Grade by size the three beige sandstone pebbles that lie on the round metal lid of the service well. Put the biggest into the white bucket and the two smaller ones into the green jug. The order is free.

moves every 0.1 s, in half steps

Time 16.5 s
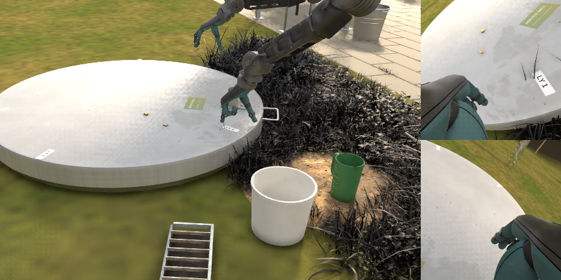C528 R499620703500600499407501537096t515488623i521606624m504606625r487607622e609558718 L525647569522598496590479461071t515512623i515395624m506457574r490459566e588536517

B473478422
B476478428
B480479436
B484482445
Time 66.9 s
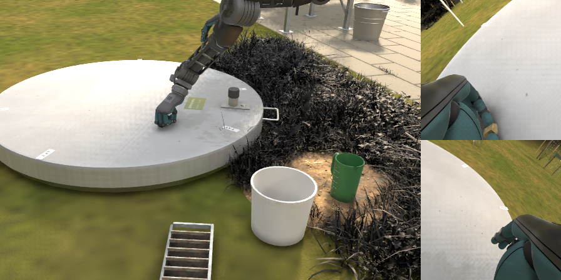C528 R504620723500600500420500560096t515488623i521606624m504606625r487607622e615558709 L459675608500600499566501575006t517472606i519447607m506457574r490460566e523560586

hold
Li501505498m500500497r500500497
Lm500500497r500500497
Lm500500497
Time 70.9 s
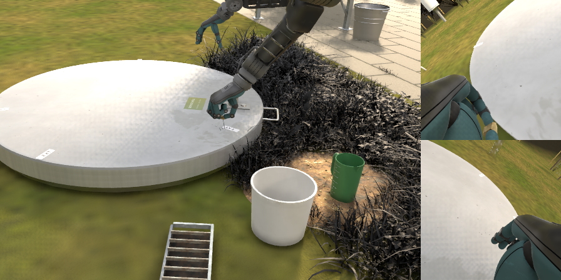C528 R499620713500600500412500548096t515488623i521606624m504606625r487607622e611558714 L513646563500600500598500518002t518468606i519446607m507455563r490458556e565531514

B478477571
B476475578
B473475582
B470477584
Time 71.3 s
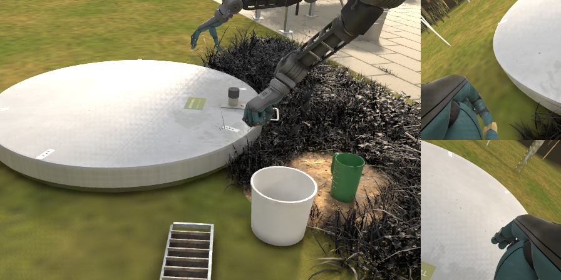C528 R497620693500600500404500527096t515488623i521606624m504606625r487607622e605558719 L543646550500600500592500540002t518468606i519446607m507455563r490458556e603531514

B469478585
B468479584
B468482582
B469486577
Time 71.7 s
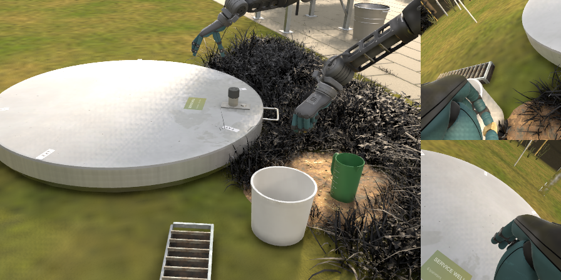C528 R500620673500600500400500507096t515488623i521606624m504606625r487607622e600558720 L574646542500600500582500558002t518468606i519446607m507455563r490458556e646531521

B471489571
B474491563
B478493555
B482496545
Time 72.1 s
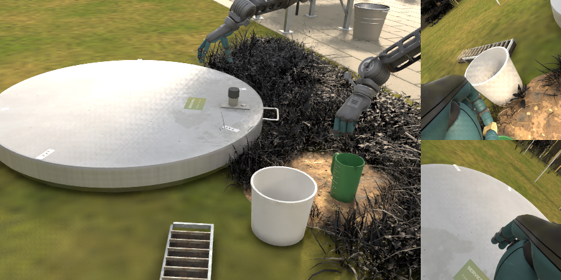C528 R507621651501600500401501487096t515488623i521606624m504606625r487607622e596558718 L607646538500600500569500573002t518468606i519446607m507455563r490458556e678531530

B486498533
B491498521
B496499510
hold
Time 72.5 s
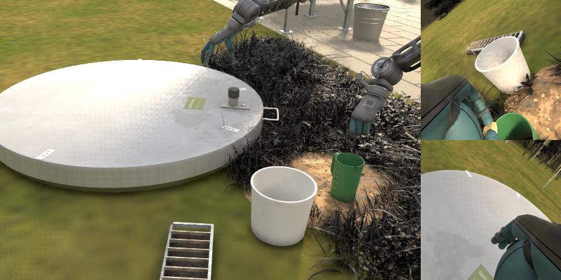C528 R510621645501600500402500481096t515488623i521606624m504606625r487607622e595558716 L616646537500600500565500576002t518468606i519446607m507455563r490458556e689531535

hold
hold
hold
hold
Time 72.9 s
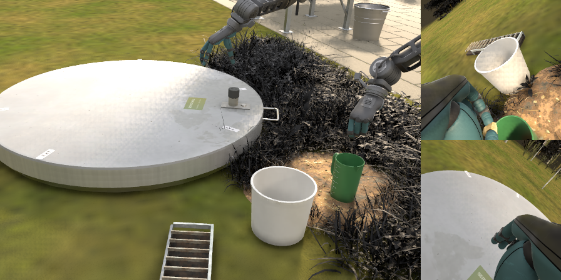C528 R509620645500600500402500482096t515488623i521606624m504606625r487607622e595558716 L615646537500600500565500576002t518468606i519446607m507456563r490458556e689531535

hold
hold
hold
L496512497
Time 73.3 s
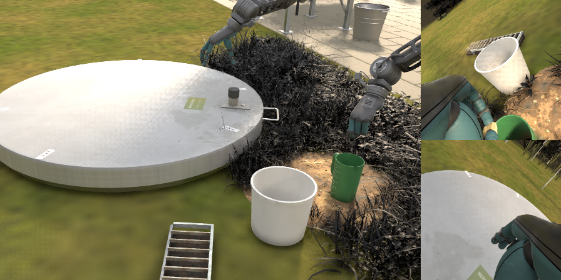C528 R509620645500600500402500482096t515488623i521606624m504606625r487607622e595558716 L615646537500600500565500576002t518468606i519446607m507455563r490458556e689531535

L497528493
L496542491
L493550490
L491554491
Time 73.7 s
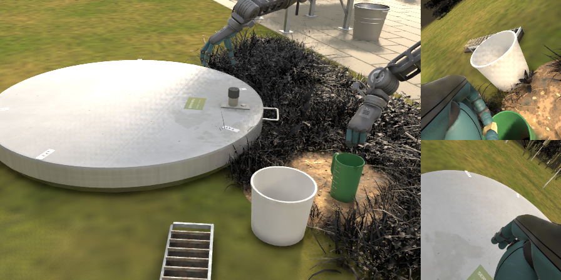C528 R510620645500600500402500482096t515488623i521606624m504606625r487607622e595558716 L614655535500600500565500576002t518468606i519446607m507455563r490458556e687536538

L491554491
L497546493
L500538496e480522514
L502528499
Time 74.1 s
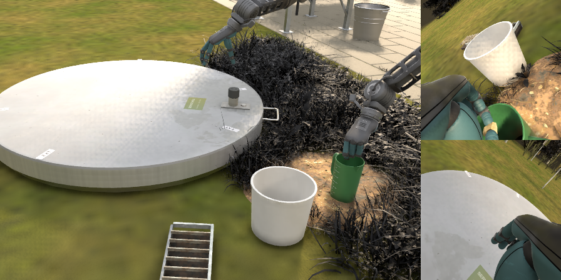C528 R509620645500600500402500482096t515488623i521606624m504606625r487607622e595558716 L613664534500600500565500576002t518468606i519446607m507455563r490458556e682542542

L499520498
hold
hold
L500500500
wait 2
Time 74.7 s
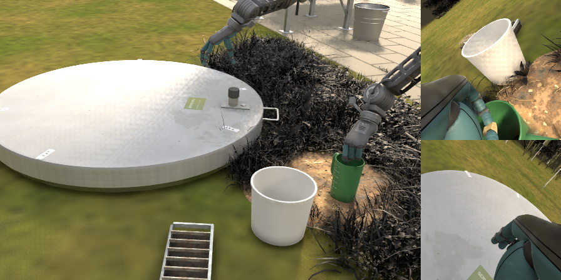C528 R509620645500600500402500482096t515488623i521606624m504606625r487607622e595558716 L613666534500600500565500576002t518468606i519446607m507455563r490458556e681543543

Lt500499499i501503499
Lt499500500i500501500
Lt500502501i500498500
Lt500504500i499496500
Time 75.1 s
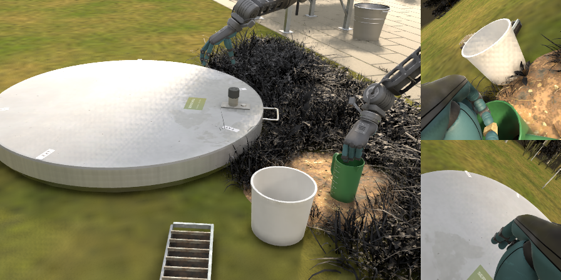C528 R509620645500600500402500482096t515488623i521606624m504606625r487607622e595558716 L613666534500600500565500576004t517469607i519445608m507455563r490458556e681543543

Lt499510499i498486499m500501503r500501502
Lm500500506r500501505
Lt500502500i499491500m500501507r500501506
Lt501497500m500500506r500501506
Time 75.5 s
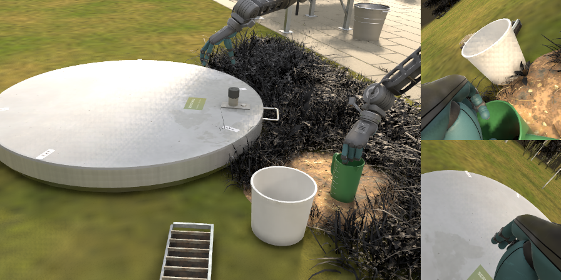C528 R509620645500600500402500482096t515488623i521606624m504606625r487607622e595558716 L613666534500600500565500576019t516478606i517432607m507456569r490459560e681543543

L500494500m500500505r500501505
L500486500
L500472500r500500502
L500456500
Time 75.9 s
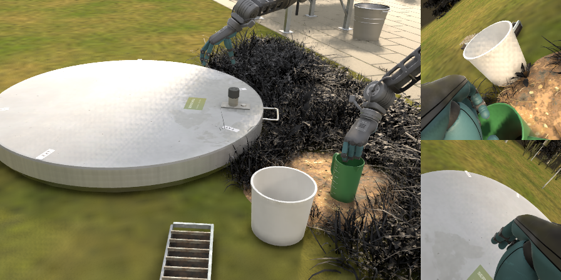C528 R509620645500600500402500482096t515488623i521606624m504606625r487607622e595558716 L613663534500600500565500576016t518474606i517432608m507456573r490460565e682542542

L500440500m500500501
L499428498e523454460
L501426497e520450457
L499432498e517452461
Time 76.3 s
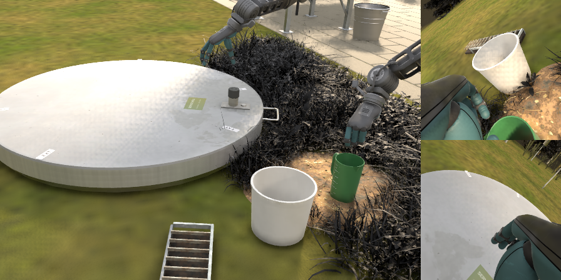C528 R510620645500600500402500482096t515488623i521606624m504606625r487607622e595558716 L613649534500600500565500576015t517474606i517432608m507456574r490460566e687533535

L500444500e513462472
L498456501e509470478
L501470502
hold
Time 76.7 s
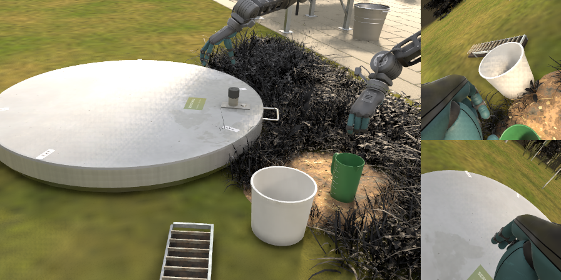C528 R509620645500600500402500482096t515488623i521606624m504606625r487607622e595558716 L613640534500600500565500576015t517474606i517432608m507456574r490460566e689527530

hold
hold
hold
hold
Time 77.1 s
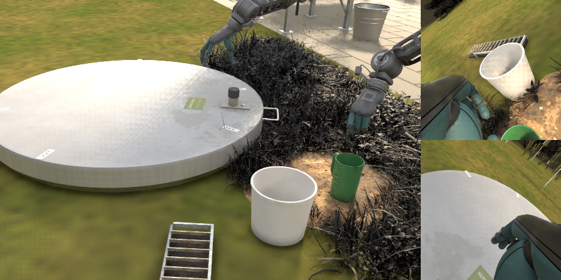C528 R509620645500600500402500482096t515488623i521606624m504606625r487607622e595558716 L613639534500600500565500576015t517474606i517432608m507456574r490460566e689526530

hold
hold
hold
hold
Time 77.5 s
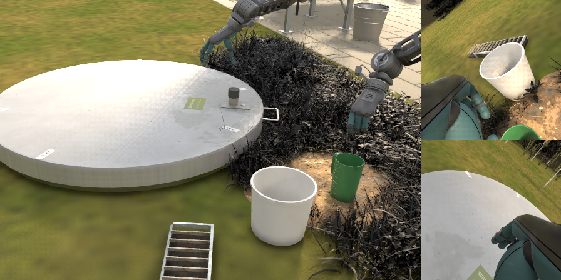C528 R509620645500600500402500482096t515488623i521606624m504606625r487607622e595558716 L613639534500600500565500576015t517474606i517432608m507456574r490460566e689526530

done
